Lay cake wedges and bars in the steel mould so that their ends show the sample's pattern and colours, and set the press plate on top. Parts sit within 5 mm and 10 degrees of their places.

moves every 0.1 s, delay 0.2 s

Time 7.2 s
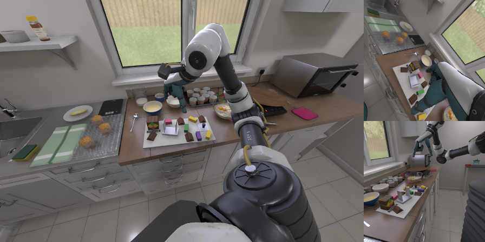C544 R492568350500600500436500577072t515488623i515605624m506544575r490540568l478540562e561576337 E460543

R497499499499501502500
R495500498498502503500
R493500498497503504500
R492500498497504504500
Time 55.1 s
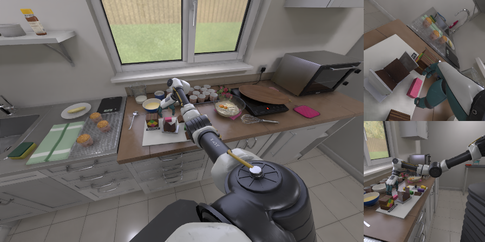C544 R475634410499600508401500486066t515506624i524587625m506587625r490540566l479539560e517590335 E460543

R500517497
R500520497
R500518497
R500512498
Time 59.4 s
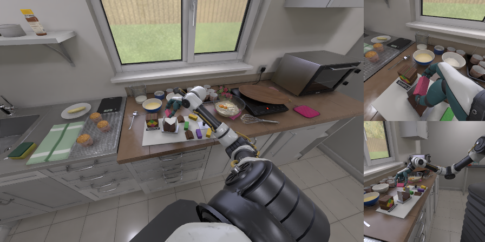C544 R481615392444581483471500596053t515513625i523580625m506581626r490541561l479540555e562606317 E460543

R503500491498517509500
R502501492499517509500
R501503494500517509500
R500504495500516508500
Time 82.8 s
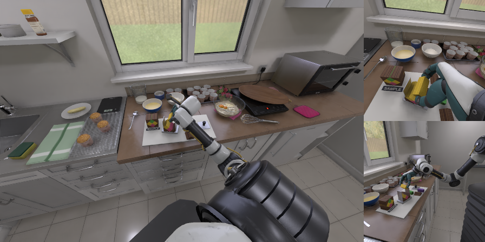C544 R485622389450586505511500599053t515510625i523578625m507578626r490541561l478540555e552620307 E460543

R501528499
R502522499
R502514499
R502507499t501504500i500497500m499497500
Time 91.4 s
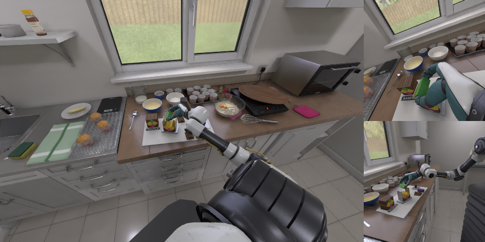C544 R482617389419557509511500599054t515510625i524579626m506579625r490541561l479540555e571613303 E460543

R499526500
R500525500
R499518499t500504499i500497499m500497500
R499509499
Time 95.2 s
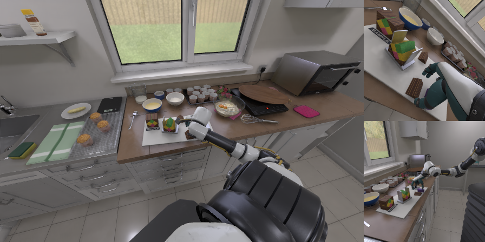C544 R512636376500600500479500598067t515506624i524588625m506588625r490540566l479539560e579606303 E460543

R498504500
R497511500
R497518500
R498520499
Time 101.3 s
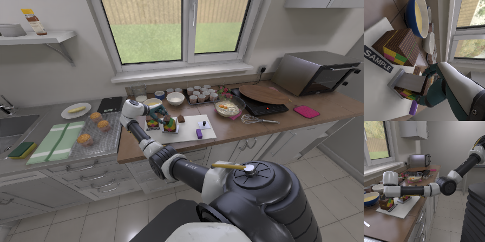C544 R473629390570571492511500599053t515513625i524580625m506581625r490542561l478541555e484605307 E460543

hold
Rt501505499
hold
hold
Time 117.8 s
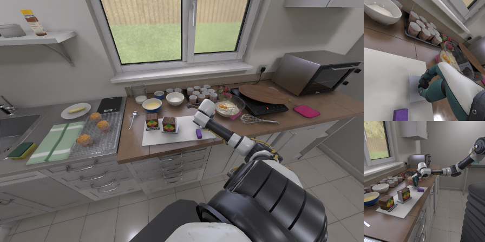C544 R535636399499600501538500593010t515534624i524557626m506559625r490540558l479539553e574604311 E460543

R452471491501506502500
R447475490501506501500r499501499l500501499
R446477490500505501500
R446478489500505501500
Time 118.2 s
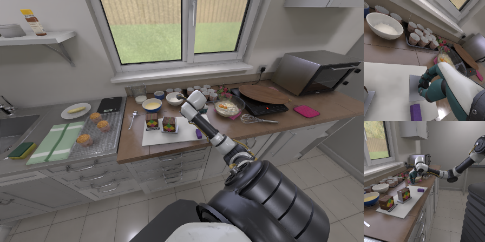C544 R521625396496600503545499589009t515534624i524557626m505559625r490541557l478540552e557612313 E460543

R447478489501505501500r500502499l500501499
R447478488501505501500
R448481488501505502500
R450486489501506502500
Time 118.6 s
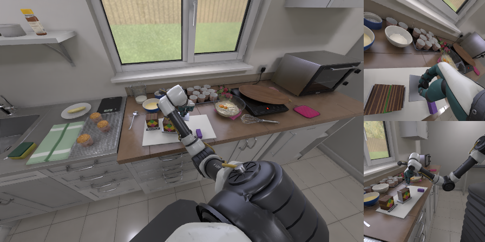C544 R497616392494600504552500585009t515534624i524557626m505559625r490543556l478542551e517617313 E460543

R461495491502506502500
R476504494502506502500
R491509497501504501500
hold
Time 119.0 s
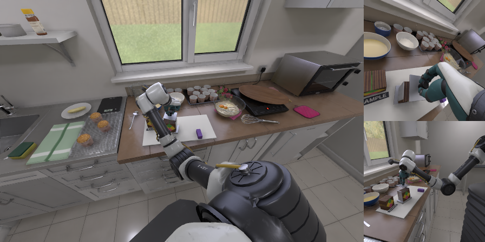C544 R482614389492600506558500581009t515534624i524557626m505559625r490544556l478542550e502614310 E460543

hold
R500498498
hold
hold
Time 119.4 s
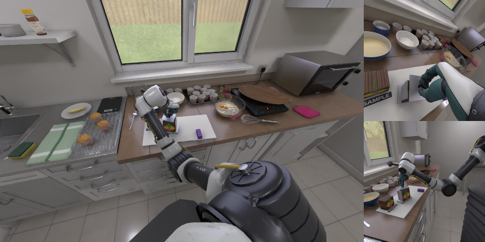C544 R480616389492599506560500580009t515534624i524557626m505559625r490544556l478542550e500615308 E460543

hold
hold
R501497498
hold
hold
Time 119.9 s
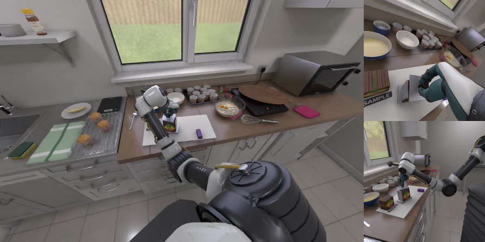C544 R480616389492599506560500580009t515534624i524557626m505559625r490544556l478542550e500615308 E460543

R500498498
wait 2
R500499499499498499500
R500501500498495499500
R500502501498495499500
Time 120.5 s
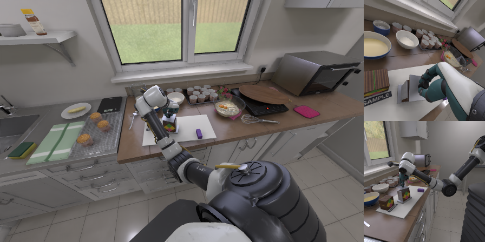C544 R481617389492600506559500580009t515534624i524557626m505559625r490544556l478542550e500615308 E460543

R500503500499497499500
R500503499
R500504498t500511497
R501502498
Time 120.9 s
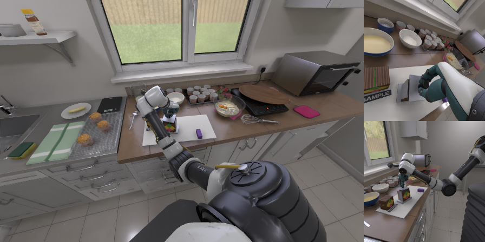C544 R481618389493600503556501583009t515534624i524557626m505559625r490544556l478542550e501615308 E460543

R502501498
R503500498
R503500498500500498500
R501501498500500495500
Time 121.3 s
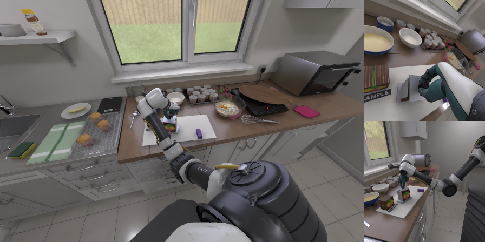C544 R482620389493600504556501583009t514534624i524557626m505559625r490544556l478542550e502616308 E460543

R498502499499500493500
R498503499499500493500
R498503499500500495500
R498503498500500496500
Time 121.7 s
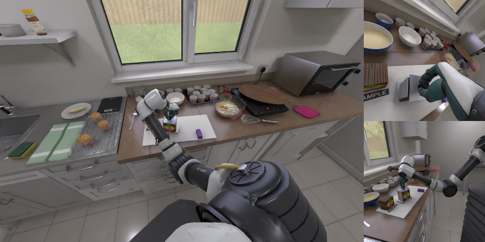C544 R482622389501600502555497583009t514534624i524557626m505559625r490544556l478542550e500616307 E460543

R498503498500500497500
R500497498500500500500
R501497498
R501497499
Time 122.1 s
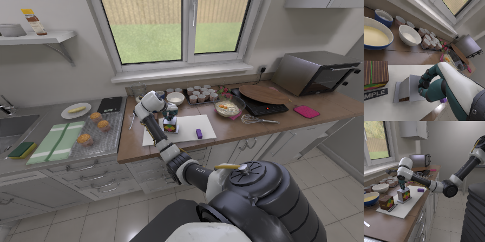C544 R481623389505600502555495583009t514534624i524557626m505558625r490544556l478542550e499616307 E460543

hold
hold
hold
Rt501510497i499494498
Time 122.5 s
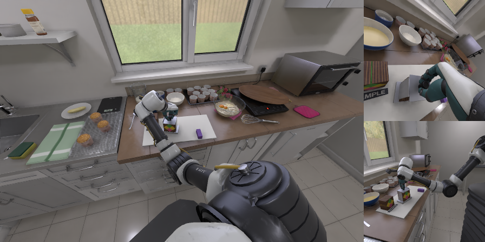C544 R481623389504600502555496583009t514534624i524557626m505558625r490544556l478542550e499616307 E460543

Rt500504499i500497499m500498499
Rt500499500i500501500m500501500
Rt500497500i500503500m500503500
R500498498t500496500i500505500m500505500
Rt500488500i501516500m500513500r500499502l500499501
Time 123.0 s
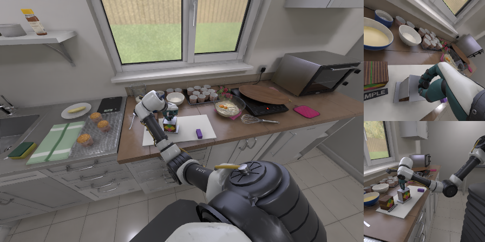C544 R481623389504600502555496583012t514532624i524558626m505559625r490544556l478542550e499616307 E460543

R500499498i500513500r500498506l501498505
Rt500494500m501507500r500498504l501499504
Rr500498506l501499505
Rt501501500r500499505l500500503
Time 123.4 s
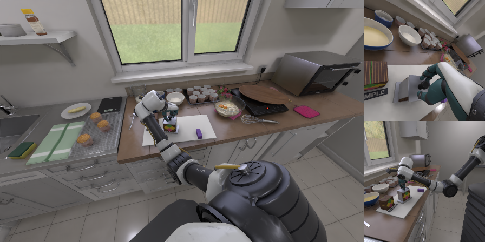C544 R481623389504600503555496583033t514522624i525570626m505570625r490542558l478541552e499616307 E460543

Rr500499505l500500503
Rr500500502l500500502
Rr500500501
R500493499
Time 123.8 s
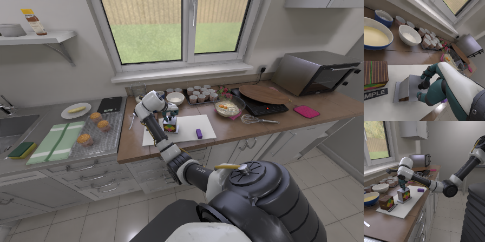C544 R481623389504600502555496583036t515522624i524572626m506572625r490540565l478540558e499616307 E460543

R500486499
R503478494502499500500l501499501
R506473488504498501500
R512476478509496501500
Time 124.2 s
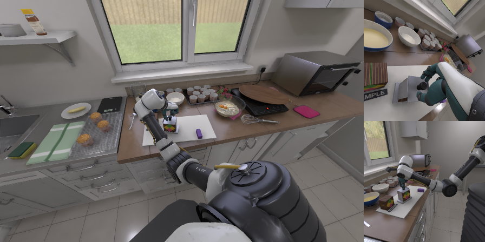C544 R482619389504600503555495583036t515522624i524572626m506572625r490540566l478540559e499615307 E460543

R519483468513494502500
R523489462515493502500
R523491461515494503500
R519493469512496502500
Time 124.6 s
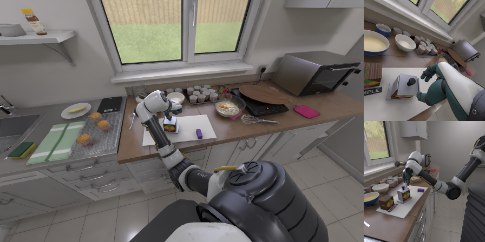C544 R487612381501599517550485585036t515522624i524572626m506572625r490540566l479539559e501620302 E460543

R513494477509497502500
R507496488
R502498495502499500500
hold
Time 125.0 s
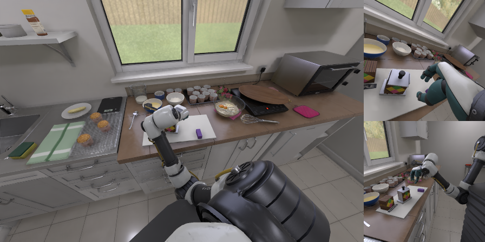C544 R494609370496595532546473585036t515522624i524572626m506572625r490540566l479539559e508629286 E460543

R499499499
hold
hold
hold
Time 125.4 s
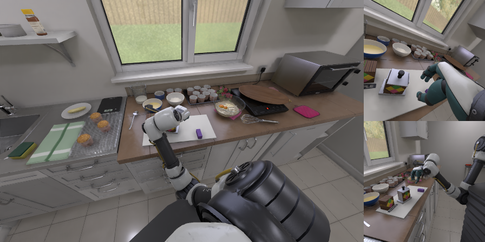C544 R494609370497595532545473585036t515522624i524572626m506572625r490540566l479539559e508629285 E460543

R499499499
hold
hold
hold
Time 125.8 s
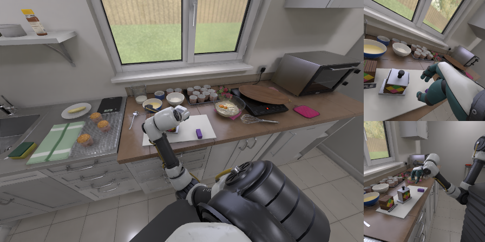C544 R494610370497595532545473585036t515522624i524572626m506572625r490540566l479539559e508630285 E460543

hold
hold
hold
hold
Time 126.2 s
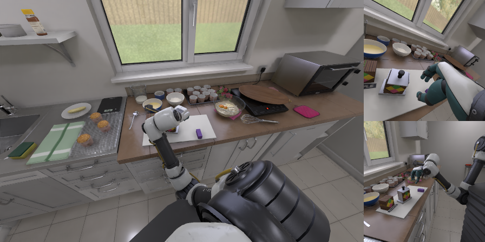C544 R494610370497595532545473585036t515522624i524572626m506572625r490540566l479539559e508629285 E460543

done
